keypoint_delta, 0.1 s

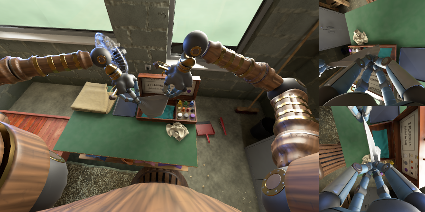R 56 514 401, -23 97 2, 84 19 51, 0, tips 0 -8 180, 10 0 181, 0 12 184, -10 2 183. L -126 585 412, 44 89 -16, -78 29 -56, 0, tips 0 11 181, 12 4 184, -1 -7 182, -11 1 182. Camera 1708, 0 85 53, 100 0 0

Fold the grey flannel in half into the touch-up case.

R505509505502501498502501498t500527481i461500470m500453467r544497468 L506490502489506506489507507t500470480i455496467m501544470r542499469
